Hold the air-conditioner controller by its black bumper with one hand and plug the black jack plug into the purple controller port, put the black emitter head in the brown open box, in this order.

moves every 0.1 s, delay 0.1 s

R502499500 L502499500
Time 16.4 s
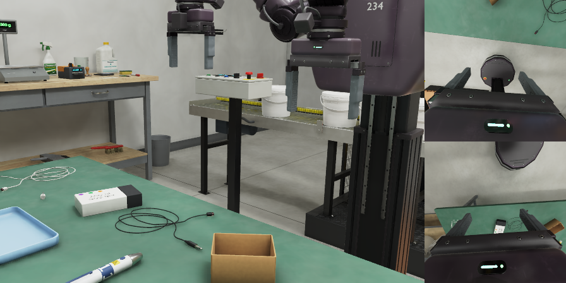C513 R491515501500600500573500432110e509435574 L553532433500600500427500568110e622454410

B502497502
B506490507
L500500501 B511480514
R497501501 B517470521
B522461527
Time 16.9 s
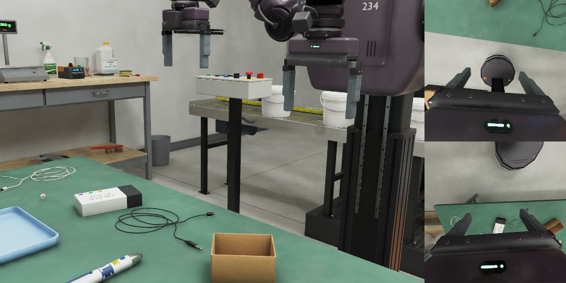C513 R484515498500600500576500435110e498435572 L549532432500600500424500565110e617454412

B527454531
B530449535
B532447538
B533445540
B533445539
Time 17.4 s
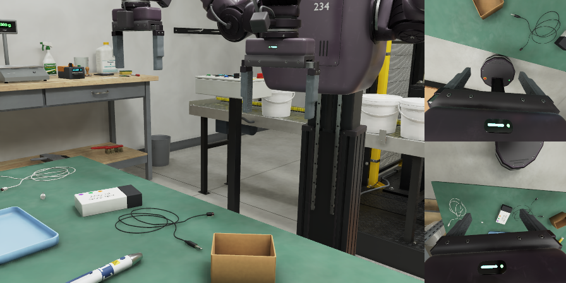C513 R456515487500600500584500446110e461435561 L529532431500600500416500554110e601454420

B532446538
B529450535
B526455532
B522463526
L504499500 B517471521
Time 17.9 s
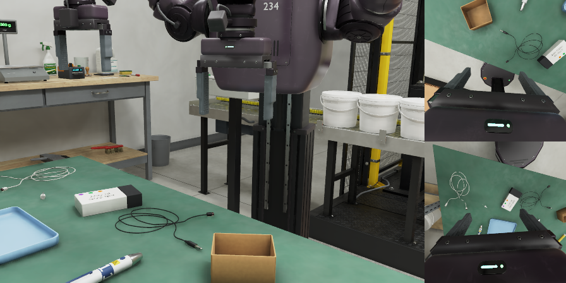C513 R432516473501600500590499457110e428435547 L511532426501600500410501543110e585454424

B511480514
B506490507
hold
hold
hold
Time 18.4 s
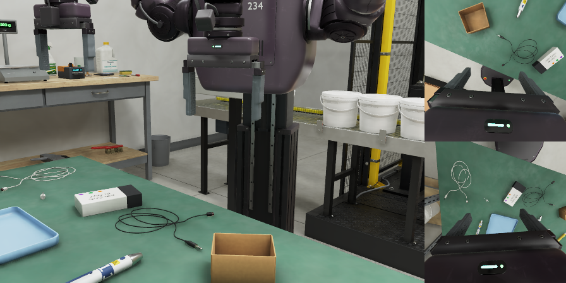C513 R428515469500600500591500459110e421435544 L509532425500600500408500540110e582454425

hold
hold
hold
hold
hold
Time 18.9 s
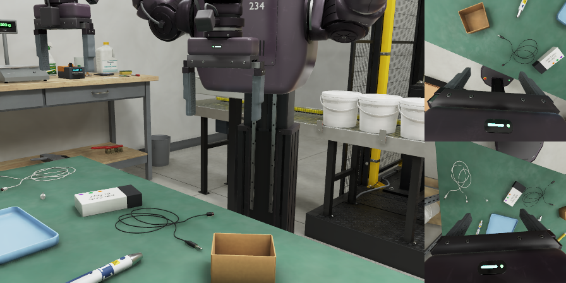C513 R428516469500600500591500459110e421435544 L508532425500600500409500540110e581454425

hold
hold
hold
R499500502
R497500504499499500500
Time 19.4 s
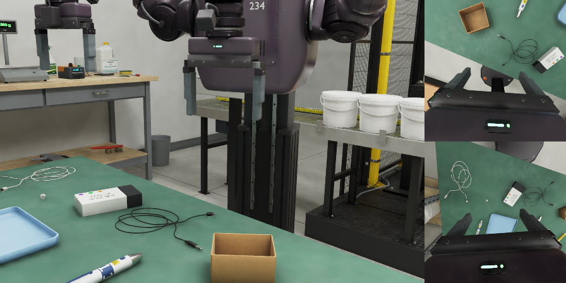C513 R427516469500600500591500459110e421435544 L509532424500600500408500540110e582454425

R495499506499498499500
R493499507498498498500
R491500509497497498500e498505511
R490502511497496498500e498505514
R490503512497496498500e496509515
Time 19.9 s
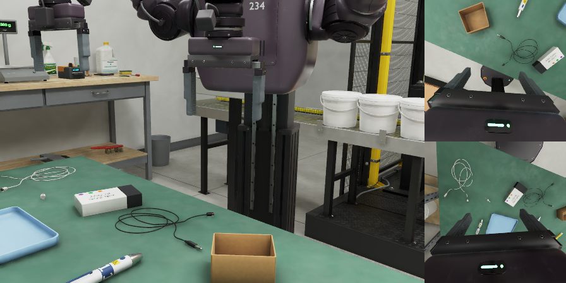C513 R423516473504600496593495464110e419438551 L509532425500600500408500540110e582454425

R490505513497495497500e494513517
R491507514496493496500e494515518
R493509514495491495500e494518520
R496512513494489495500e494521519
R499514511493488495500e493524518
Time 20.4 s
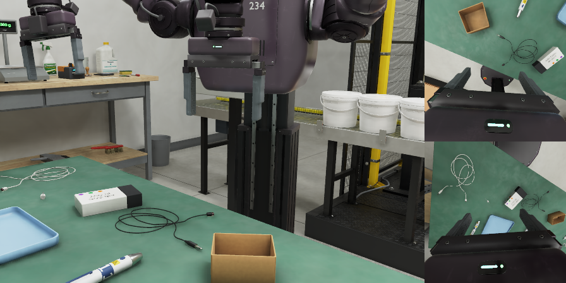C513 R418521480514598488597484480110e416449563 L509532425500600500408500540110e582454425

R503516508492486494500
R507518504491483494500
R512519500490481494500
R516518495488478494500e490537505
R520517490485475494500e490540500
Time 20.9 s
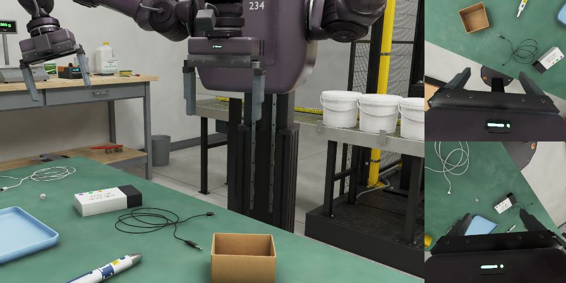C513 R423532480534591477593471523110e411467570 L509532425500600500408500540110e582454425

R524516484483473494500e489540496
R528513479481471496500e489540488
R531511475479469497500e489539480
R535509472478467499500e489538475
R539506470476465500500e491534469
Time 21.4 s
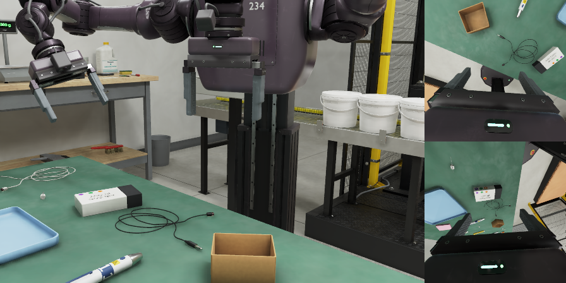C513 R439539466556578471560486579110e406487563 L509532425500600500408500540110e582454425

R541502468475464502500e493527464
R543501470474464503500e493521459
R545500472474463505500e495513456
R546500476475462506500e497507452
R545499479475462508500e500501453
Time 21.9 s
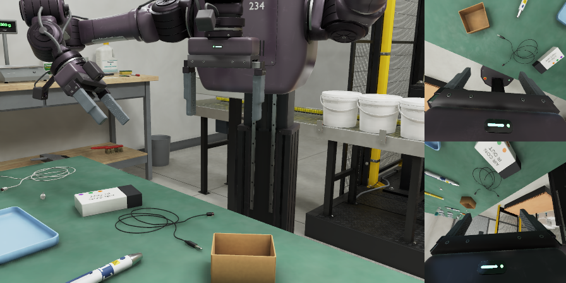C513 R460540452568571479500528596110e403496540 L509532425500600500408500540110e582454425

R543500482475463509500e502495453
R539501485476463510500e504487453
R534503488478463511500e507483453
R529504491479463512500e510478456
R523506493480464512500e511473461
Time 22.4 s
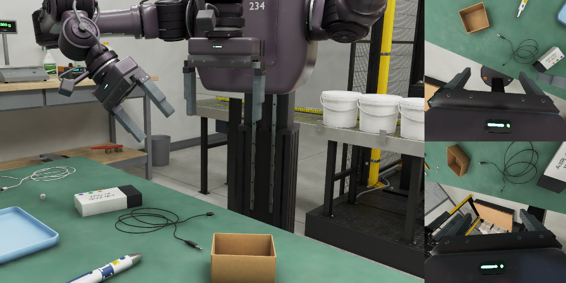C513 R480541444563578495435556551110e406489516 L509532424500600500408500540110e582454425

R517507494482466513500e513470465
R510507495484467514500e515469468
R504507495485469514500e518469472
R498507495487471514500e518469477
R493506495489473514500e520468480
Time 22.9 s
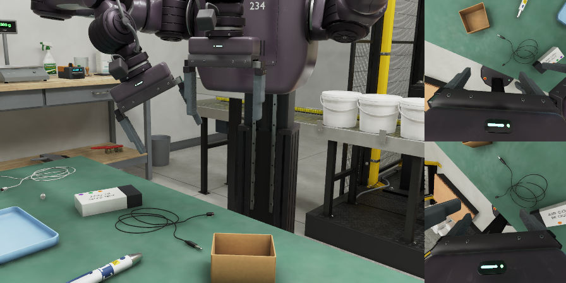C513 R484546440541591503410541486110e414472500 L509532424500600500408500540110e582454425

R489504494491475514500e521470482
R486502494493477514500e520473485
R484501494494479513500e519476488
R483499494495482512500e518477491
R484498494496484511500e517479493
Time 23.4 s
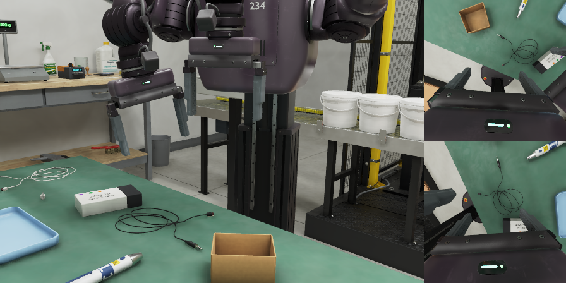C513 R475547436514599502420512442110e424457494 L509532424500600500408500540110e582454425

R485497495497487510500e515483495
R486497496498490508500e513486496
R488497497498492507500
R492497498499494505500
R495498499499496503500
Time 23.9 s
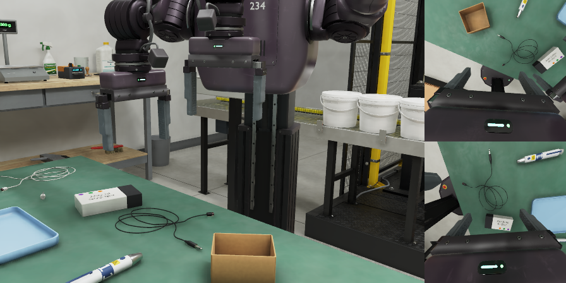C513 R469546434501600500429501429110e430450492 L509532424500600500408500540110e582454425

R498498500
hold
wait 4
R501499502
hold
hold
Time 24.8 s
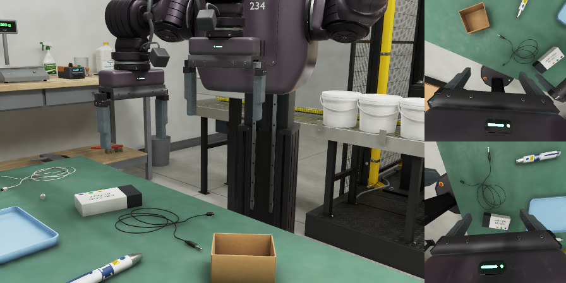C513 R469546434500600500430500428110e430449493 L509532424500600500408500540110e582454425

L500500502499501501497
L495505509494505505500e503495503
R501500500500500500485 L490511518489509509492e506502499
R504504495 L488513524487512512500e504534487
R508509488 L486514523486513514500e502553482
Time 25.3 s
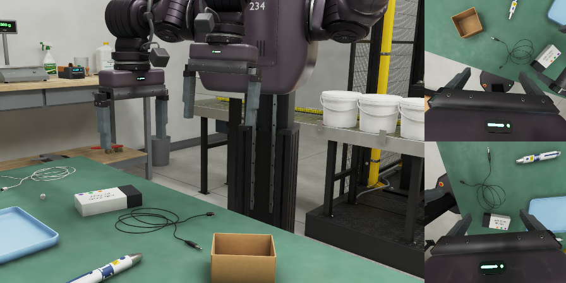C513 R470547432500600500430500428104e431450491 L504537432485598485416495554110e584459423

R512514481 L485516520485514515500e499550487
R518519473500500500473 L480517524482516517500e493546491
R524524469500500500460 L475518530481516517492e483544494
R529526471500500500473 L470520533484514515500e471541497
R533526476500500500478 L465522532487511511500e460536502
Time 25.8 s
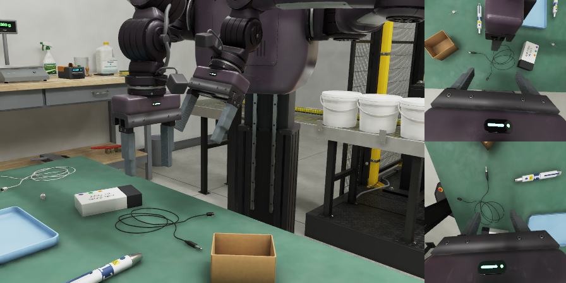C513 R482559417500600501430501428048e444458477 L491548446452581466436494576094e576484419

R536526481 L461524529490508509500e456518508
R534527485499500500497 L459526526492506508500e457504509
R526528491 L458526523492506507500e461508512
R516527495 L460526522492507507497e475524510
R507524498 L465526519493506506500e488532508
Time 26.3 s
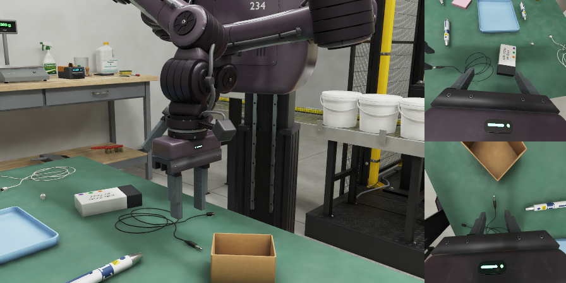C513 R496573411500600501430501428042e460470468 L470560458438569461446498584094e553494424

R502519500 L474525514495504504500e493522505
R500511501 L485523508498502502497e496507502
R500504502 L494520503e497497500
R500501502 L499513501
L500506500
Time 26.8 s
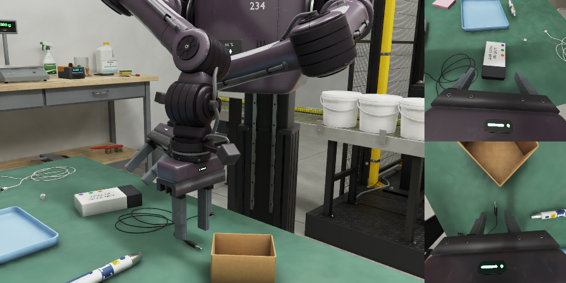C513 R496579410500600501431501428042e461474467 L463572462435565461448500586091e550500427

hold
hold
hold
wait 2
L501499502
hold
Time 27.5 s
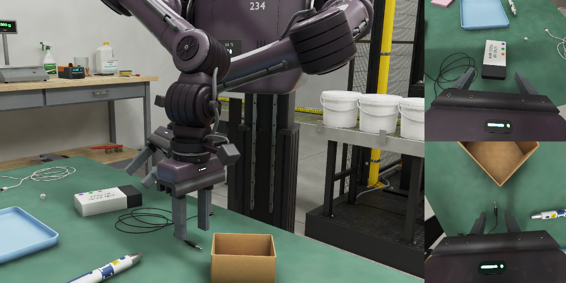C513 R496579410500600501430501428042e461474467 L463573462435565461449500586091e550500426

hold
L500499501
hold
R500500501500500500487
R500506501
R499514501499500500482
R499514501
R499509501
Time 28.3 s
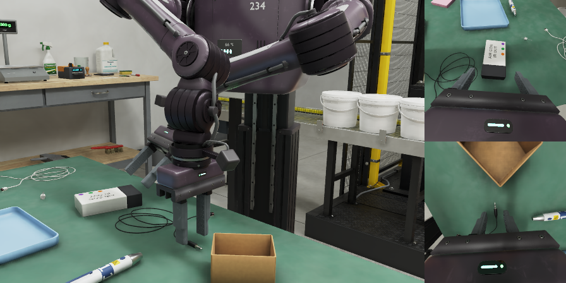C513 R496584410500600500430500428024e461476466 L463572462435565461449500586091e550500426

R500504502
hold
hold
R500500501500500500476
hold
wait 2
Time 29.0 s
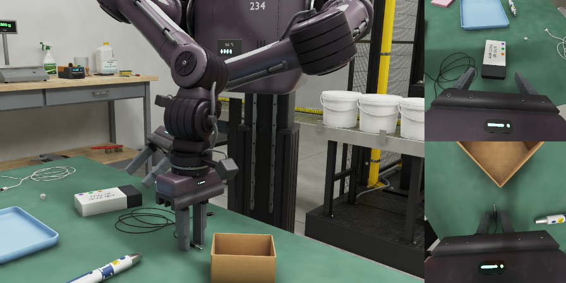C513 R496585410500600500430500428022e461477466 L463572462435565461449500586091e550500426

hold
hold
hold
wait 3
R500486501
R500471501
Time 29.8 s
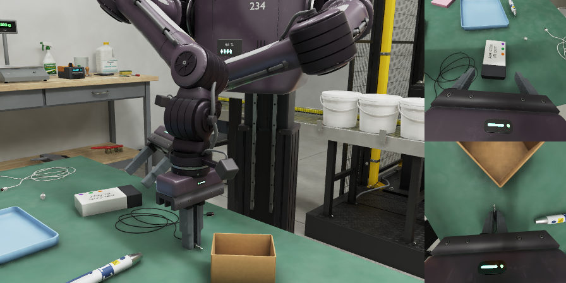C513 R496583410500600500431500428007e460476466 L463573462435565461449500586091e550500426

R498457502
R495452505
R483457512500502500500
R470468519500504500500
R460482524500504500500
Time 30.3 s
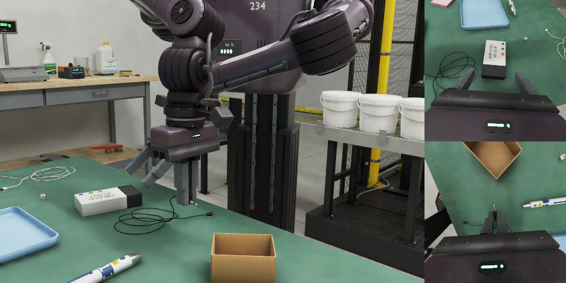C513 R490563414500600499429499430007e450461473 L463572462434565461449500586091e550500426

R455493526501504500500
R454498527501505500500
R454499527500505501500
R455499527500505501500
R455500527500505500500
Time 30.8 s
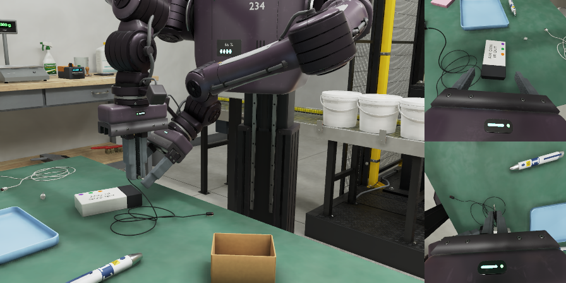C513 R465559427500600499423499436007e429458488 L463572462435565461449500586091e550500426

R454500527500504500500
R454499527501504500500
R455499527501505500500e474509533
R455499527500505501500e476512534
R456502527500505501500e481508533
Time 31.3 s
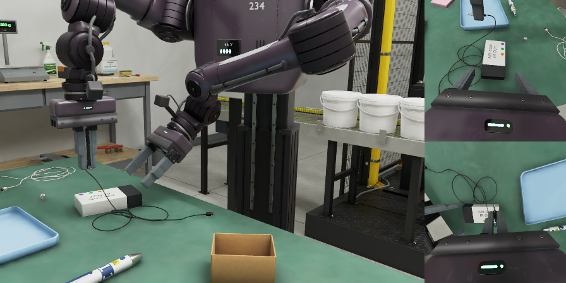C513 R440559442500600499418500443007e413461508 L463572462435565461449500586091e550500426

R458505527500505500500e484509532
R467516527500504500500e485519527
R478527526e487524522
R496531524e492521513
R511527520e494521508
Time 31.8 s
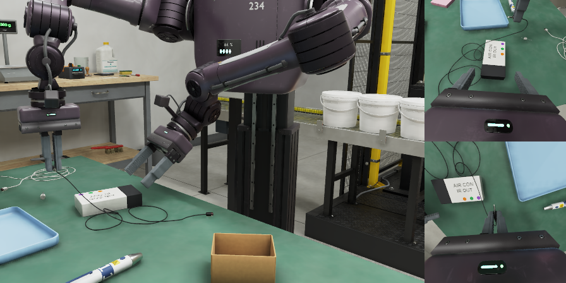C513 R421569456500600499414500449007e405470523 L462573463435565461449500586091e550500426

R519516516
R519507513
R514502508
R508501505
R504500502
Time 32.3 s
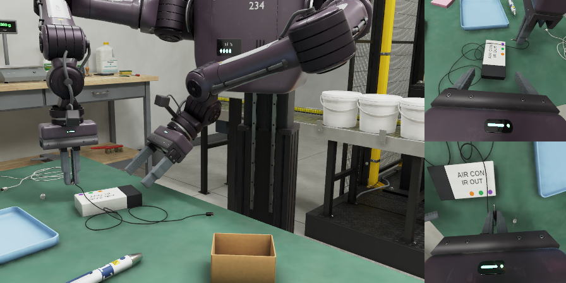C513 R429575463500600499414499448007e404474525 L463572462435565461449500586091e550500426

hold
hold
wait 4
R502499500
hold
hold
